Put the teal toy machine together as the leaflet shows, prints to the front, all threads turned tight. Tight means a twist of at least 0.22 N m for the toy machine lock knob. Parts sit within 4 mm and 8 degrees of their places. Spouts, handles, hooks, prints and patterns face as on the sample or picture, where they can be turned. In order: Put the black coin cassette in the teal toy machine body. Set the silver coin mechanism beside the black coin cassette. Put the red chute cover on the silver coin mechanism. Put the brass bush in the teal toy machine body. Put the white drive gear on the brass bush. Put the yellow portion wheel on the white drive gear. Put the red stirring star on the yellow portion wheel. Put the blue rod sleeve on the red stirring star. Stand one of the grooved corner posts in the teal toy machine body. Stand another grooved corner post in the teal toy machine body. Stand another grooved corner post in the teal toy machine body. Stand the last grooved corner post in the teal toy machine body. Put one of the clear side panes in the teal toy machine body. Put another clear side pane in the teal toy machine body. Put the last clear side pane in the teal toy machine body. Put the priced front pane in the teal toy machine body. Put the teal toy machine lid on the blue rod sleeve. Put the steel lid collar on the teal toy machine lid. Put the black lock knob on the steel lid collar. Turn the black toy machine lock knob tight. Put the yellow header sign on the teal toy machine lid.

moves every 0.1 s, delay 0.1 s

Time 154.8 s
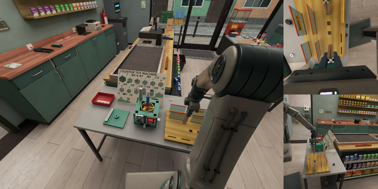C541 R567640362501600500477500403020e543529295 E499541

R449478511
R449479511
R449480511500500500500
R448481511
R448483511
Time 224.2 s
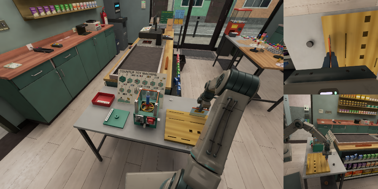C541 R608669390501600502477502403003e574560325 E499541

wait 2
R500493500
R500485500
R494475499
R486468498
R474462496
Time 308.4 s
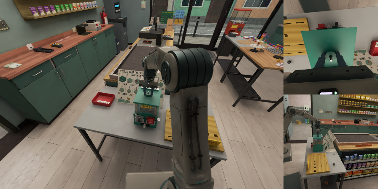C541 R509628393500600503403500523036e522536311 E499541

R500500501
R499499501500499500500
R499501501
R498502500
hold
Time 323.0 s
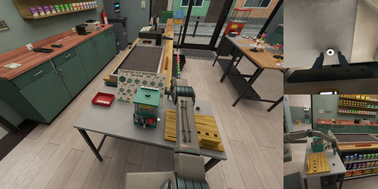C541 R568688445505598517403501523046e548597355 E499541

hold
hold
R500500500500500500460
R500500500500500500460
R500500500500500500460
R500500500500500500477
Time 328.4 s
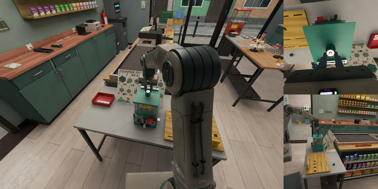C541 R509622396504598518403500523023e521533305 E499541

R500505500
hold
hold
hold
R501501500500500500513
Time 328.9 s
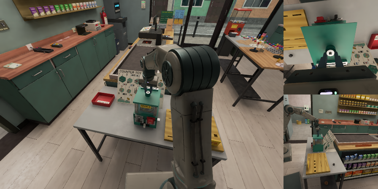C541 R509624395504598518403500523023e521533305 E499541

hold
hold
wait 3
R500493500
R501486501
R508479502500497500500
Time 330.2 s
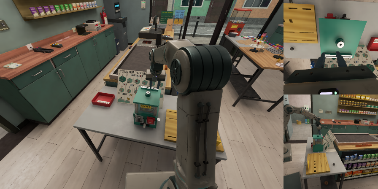C541 R521617397502599516400501508036e527533305 E499541

R551520506498480500500
R550523507498480500500
R548525508498480499500
R548527509498480499500
R547528509498480499500
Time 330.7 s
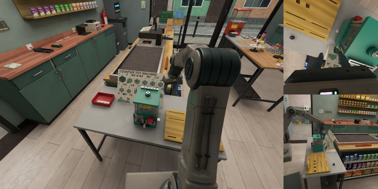C541 R547627400497599512404500473050e538537312 E499541

R548528509498480499500
R548528508498480499500
R547528509498480498500
R547529509499480498500
R547529509499480498500
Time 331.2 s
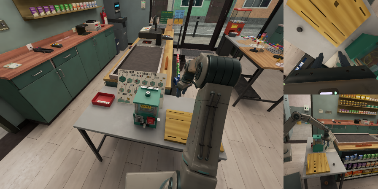C541 R571641404496600506419500442050e552547323 E499541

R548529508499480498500
R548528509499480498500
R547528509499480498500
R547529509499480498500
R548530509499480498500
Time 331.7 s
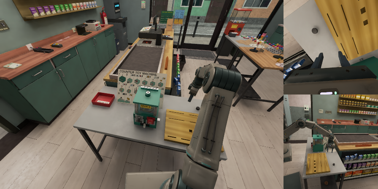C541 R595656409497600502444500417050e567562332 E499541

R547530509499481498500
R540529508500484498500
R531527506500487498500
R521522504500491499500
R513517503500495499500
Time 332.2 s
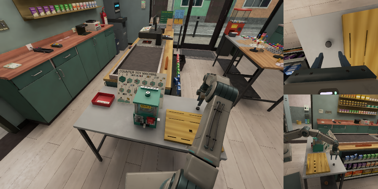C541 R616670412500600500472500404050e579583338 E499541

R506511502
R501506501501499499500
R499503500
hold
hold
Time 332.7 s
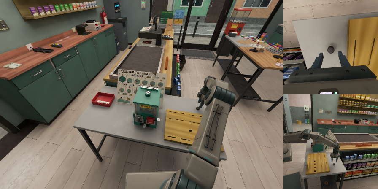C541 R620676413501600500477500403050e581588339 E499541

hold
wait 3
R500507500
R500514500
R500522500
R501523500
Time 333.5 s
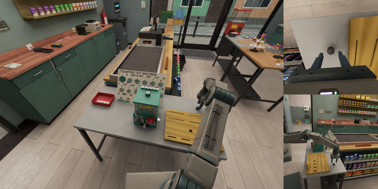C541 R620680413501600500477500403050e581589340 E499541

R500521499
R501515500500500501500
R500509500
R500505500
R500502500
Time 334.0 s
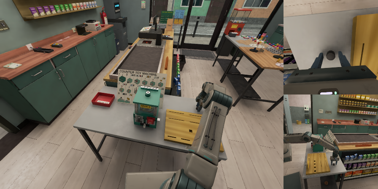C541 R620688413500600500477500403050e582595341 E499541

hold
R500500500500500500460
R500499500500500500460
R500499500500500500470
hold
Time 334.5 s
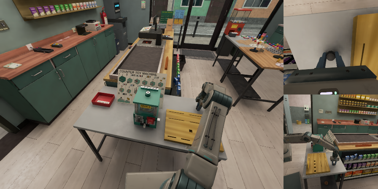C541 R620688413500600500477500403029e582596341 E499541

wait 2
R498494499
R494487499500500499500
R486478497
R478473495
R468468493
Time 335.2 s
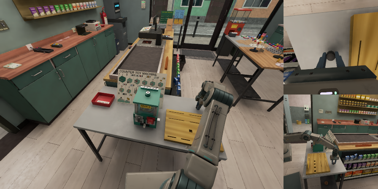C541 R617684412501600500477500403028e581590340 E499541

R460465492
R455465491
R454466490
R454467490
R454467490
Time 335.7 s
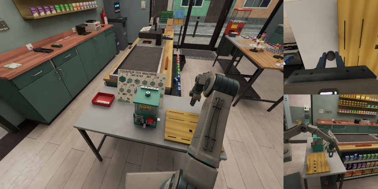C541 R598667409501600501477501403028e570568335 E499541

R454467490
R454467490
R453467490
R454467490
R454467491
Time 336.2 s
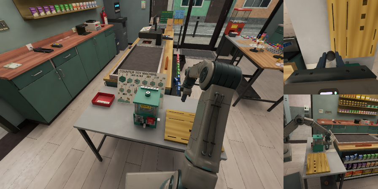C541 R574650404501600501477501403028e558552327 E499541

R454467491
R454467490500500501500
R454467490
R454468490
R453469491
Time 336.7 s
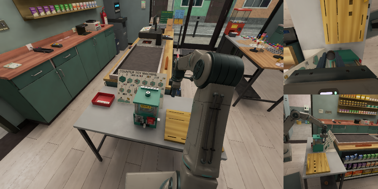C541 R551634400500600501476501403028e546542318 E499541

R452470491
R452470491
R450473491
R450476492
R454483493
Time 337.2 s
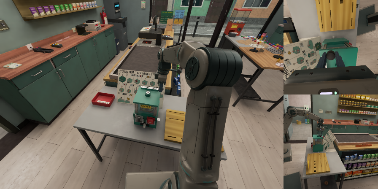C541 R526619395500600501476501403028e537536311 E499541

R461490494
R473499496
R484506498
R493508499
R498506500
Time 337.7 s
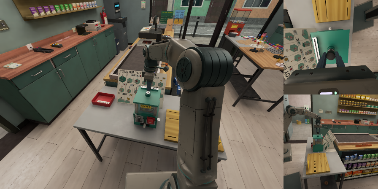C541 R509615393500600501476501403028e531535310 E499541

R500503500
hold
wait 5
R500500500
R500501500
R500503500
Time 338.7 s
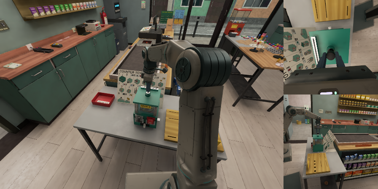C541 R508617393500600501476501403028e531536311 E499541

R500505500
R500506500
R500506500
hold
hold
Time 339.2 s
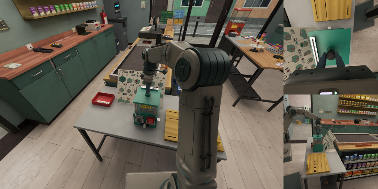C541 R508619393500600501476501403028e531536311 E499541

hold
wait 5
R500500500500508500500
R500500500500518500500
R500500500500534500500
R500500500500547500500
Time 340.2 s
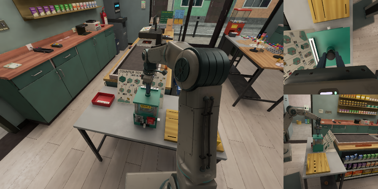C541 R508619393500600501466501406028e530536311 E499541

R500500500500555500500
R500500501500556500500
R500500501500556500500
R500500501501556500500
R500500501501557500500
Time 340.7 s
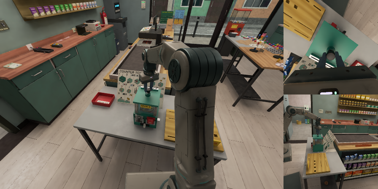C541 R508619393500600501405500468028e526536310 E499541

R500500501500557500500
R501500501500556500500
R501500501500556500500
R501500501501556500500
R501500500500557500500
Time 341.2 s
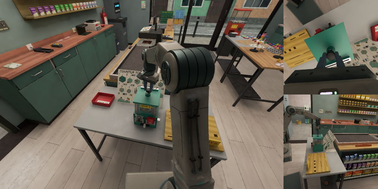C541 R508619393501600501421500561028e521535309 E499541

R501500500500557500500
R501500500500557500500
R501500500500556499500
R501500500500556499500
R501500500500556500500
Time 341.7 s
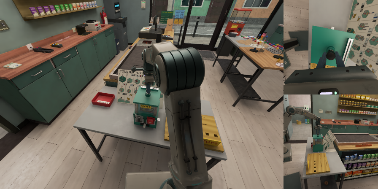C541 R508619393501600501508499600028e516536309 E499541

R501500500500555500500
R501500500500548500500
R501500500500538500500
R501500500500522500500
hold
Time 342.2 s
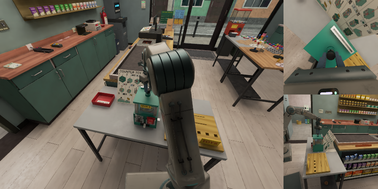C541 R508619393501600500581499559028e511537308 E499541

hold
hold
R501500499500492500511
R501500499500481500500
R501500499500465499500
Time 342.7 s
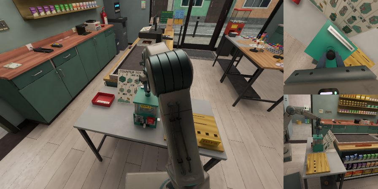C541 R508619393501600500583499556028e511537308 E499541

R500500500500451500500
R499500500500443500500
R500500500500442500500
R500500500500441500500
R500500500500441500500
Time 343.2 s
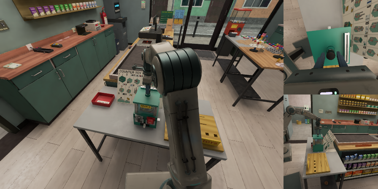C541 R508619393501600501517499599039e515536309 E499541

R500500500500442500500
R500500500500442500500
R500500500500441500500
R501501500500441500500
R501500500500442500500
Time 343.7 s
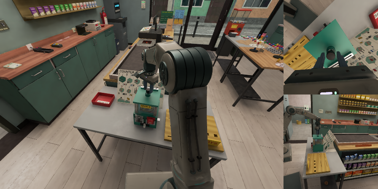C541 R508620393501600502424500565039e521535309 E499541

R500500500500442500500
R500500500500442500500
R500500500500441500500
R500500500500441500500
R500501500500442500500
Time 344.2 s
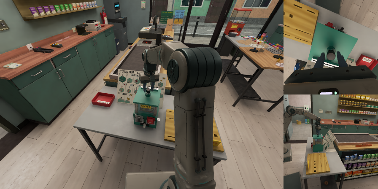C541 R508620393500600502405500470039e526535310 E499541

R500501500500442499500
R500500500500442500500
R500500500500441500500
R501500500500441500500
R500500500500441500500
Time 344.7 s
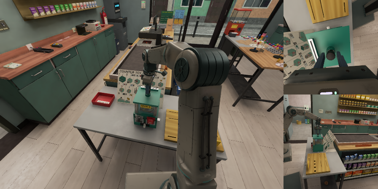C541 R508620393499600501476500403039e531536312 E499541

R500500500500442500500
R500501500500442500500
R500501500500443500500
R500500500500450500500
R500500500500461500500
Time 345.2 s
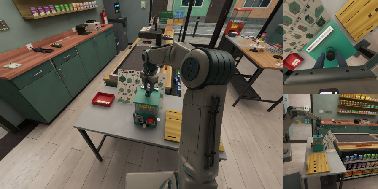C541 R508620393500600500570500428039e536537314 E499541

R500500500500478500500
R500500500500491500500
hold
hold
R500500500500509500461
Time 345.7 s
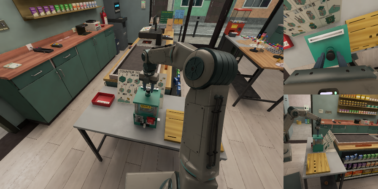C541 R508620393500600499591499459039e538538314 E499541

R500500500500519500500
R500500500500535500500
R500500500500548500500
R500500500500556500500
R500500500500557500500
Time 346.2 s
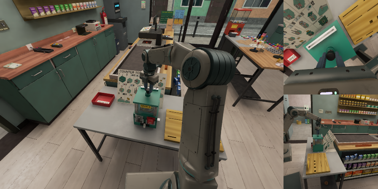C541 R508620393500600500565500424029e536537314 E499541

R500500500500557500500
R500500500500557500500
R500500500500558500500
R500500500500558500500
R500500500500557500500
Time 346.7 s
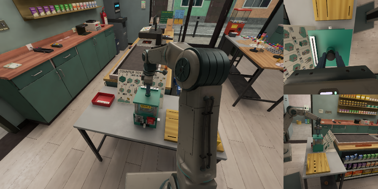C541 R508620393499600500471500404029e530536312 E499541

R500500500500557500500
R500500500500557500500
R500500500500558500500
R500500500500558500500
R501500500500557500500
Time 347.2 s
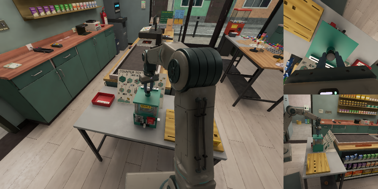C541 R508620393500600501404500472029e525535310 E499541

R501500500500557500500
R501500500500557500500
R501500500500558500500
R501500500500558500500
R501500500500557500500
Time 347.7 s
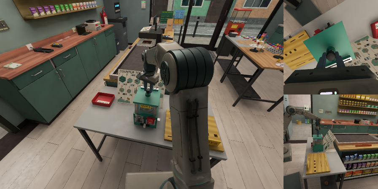C541 R508620393501600502425499566029e521535309 E499541

R501500500500557500500
R501500500500557500500
R501500500500558500500
R501500500500558500500
R501500500500556500500
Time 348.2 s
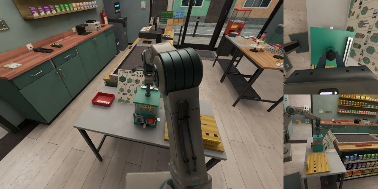C541 R508620393501600501515499599029e515536309 E499541

R501500500500548500500
R501500500500538500500
R501500500500522500500
R501500500500509500500
hold
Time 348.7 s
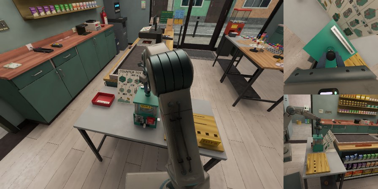C541 R508620393501600500578499563029e511537309 E499541

hold
R501500500500491500510
R501500499500481500500
R500500499500464500500
R499500500500451500500
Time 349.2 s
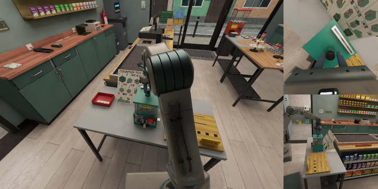C541 R508620393501600500571499570039e512537309 E499541

R500500500500443500500
R500500500499441500500
R500499500499441500500
R500499500500441500500
R500500500500441501500
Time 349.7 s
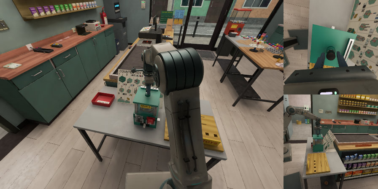C541 R508620393502600501485500599039e517536309 E499541

R501500499500441500500
R500500500500442500500
R500500500500441500500
R500500500500441500500
R501500500500441500500
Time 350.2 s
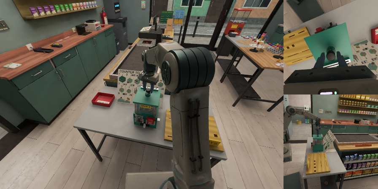C541 R508620393501600502408500538039e522535309 E499541

R500500500500442500500
R500500500500441500500
R500500500500441500500
R500500500500441500500
R500500500500441500500
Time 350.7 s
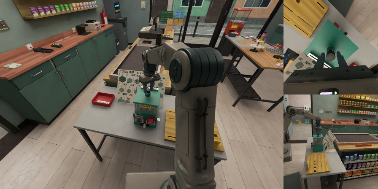C541 R508620393500600501420501441039e527536310 E499541

R500500500500441500500
R500500500500442500500
R500500500500442500500
R500500500500441500500
R500500501500441500500
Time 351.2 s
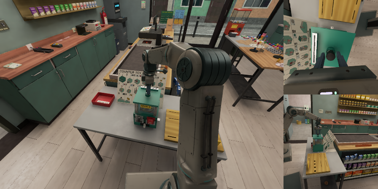C541 R508621393499600500509500400039e532537312 E499541

R500500500500441500500
R500500500500443500500
R500500500500450500500
R500500500500461500500
R500500500500477500500
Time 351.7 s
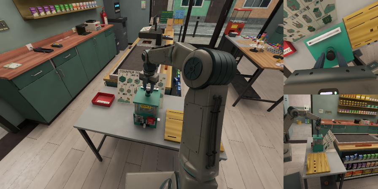C541 R508621393500600499588499452039e538538314 E499541

hold
hold
hold
R500500500500509500461
R500500500500519500500
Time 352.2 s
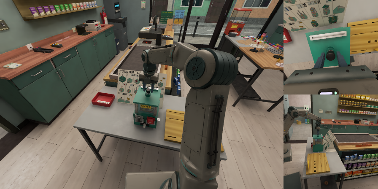C541 R508621393501600499596499471039e539538315 E499541

R500500500500535500500
R500500500500549500500
R500500500500557500500
R500500500500559500500
R500500500500559500500
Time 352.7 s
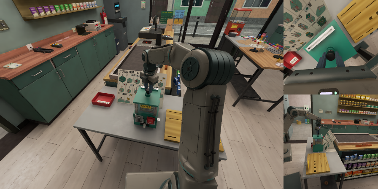C541 R508621393500600499559500419029e535537314 E499541

R500500500500559500500
R500500500500558500500
R500500500500558500500
R500500500500559500500
R500500500500559499500
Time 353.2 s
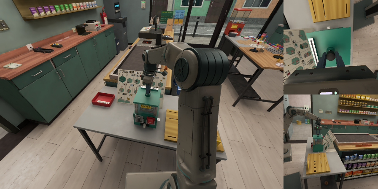C541 R508621393499600500462500408029e530536312 E499541

R500500500500559500500
R500500500500559500500
R500500500500559500500
R500500500500558500500
R501500500500558500500
